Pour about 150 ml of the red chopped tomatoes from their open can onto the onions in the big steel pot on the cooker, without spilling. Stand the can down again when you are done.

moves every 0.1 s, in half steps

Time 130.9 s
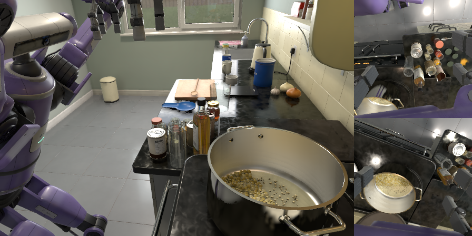C528 R483519381500600500502500600128e440498320 L440528451500600500501500600128e429508523

L500500500500500500464
L503502503500494500500
L511506506502484499500
L520512514502472499500
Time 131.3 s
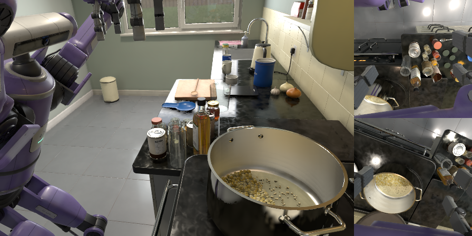C528 R482519381500600500502500600128e440498320 L441529452500600500493500600127e429509524

L528516517501458497500
L536522522503446497500
L546526525503436497500
L551528527502428495500
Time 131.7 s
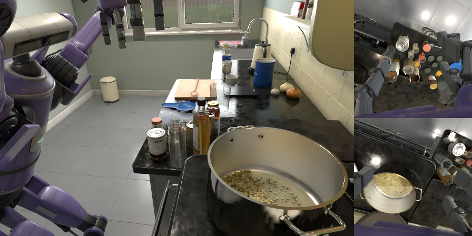C528 R482519381500600500502500600128e440498320 L450534457502600502450499586092e429512526

L553530527502426493500
L555532526502426493500
L555532526502424493500
L556532523501424491500
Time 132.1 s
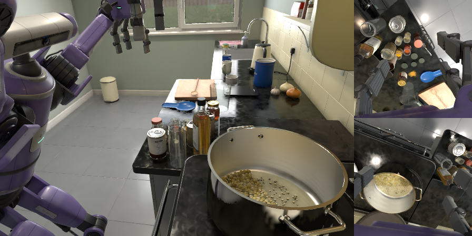C528 R483519381500600500502500600128e440498320 L463541463504600505410501544092e429516529

L555534522500426489500
L555534522500426489500
L557534521500426489500
L559536520500426489500
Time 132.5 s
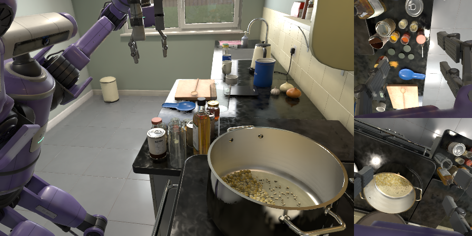C528 R482519381500600500502500600128e440498320 L475549468507599509401508487092e430518529

L558538518498426490500
L558540518498426488500e507504497
L558540518497426486500e509504496
L560540516497426486500e515504494
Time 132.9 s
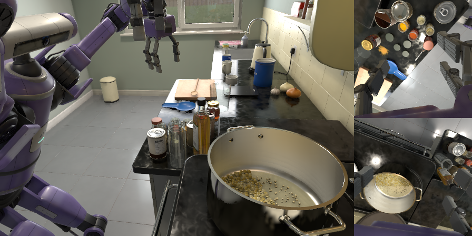C528 R482519381500600500502500600128e440498320 L489558472510599512426515434092e433520529

L561544515497426486500e518504491
L561546515496426484500
L561546515496426484500
L561548513496426484500
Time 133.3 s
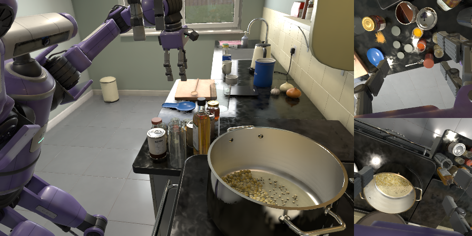C528 R483519381500600500502500600128e440498320 L503569475512598516476518405092e438522527

L560554511494426483500
L560558511493428481500e523506487
L560560511493428481500
L559566509493428481500
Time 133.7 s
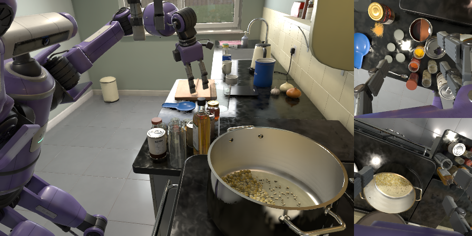C528 R482519381500600500502500600128e440498320 L516582478515597518534512407092e444524523

L555574509493430481500
L545574506494438483500
L533568502494448485500
L519556499496462489500
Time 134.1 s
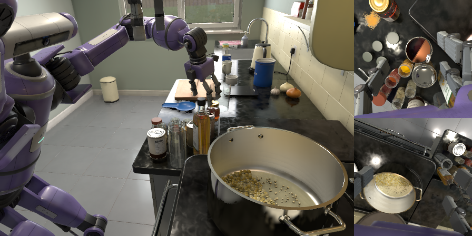C528 R483519381500600500502500600128e440498320 L525598480516596522573503431092e450529520

L508542499497478493500e507508497
L502524499498490494500
hold
hold
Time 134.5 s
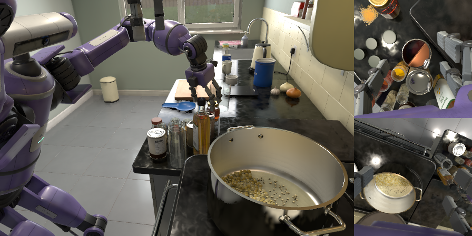C528 R483519381500600500502500600128e440498320 L526602479518596522578500437092e451530520

L500500500
hold
L503506501
L507514502
L507530502
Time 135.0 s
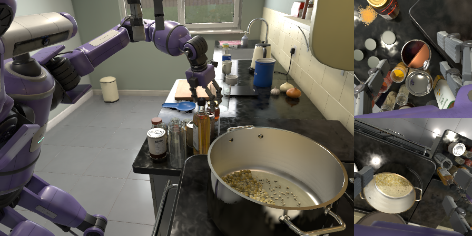C528 R482519381500600500502500600128e440498320 L526604480518596522578500437092e452531520

L507546502
L505556502
L503558501
L500558500
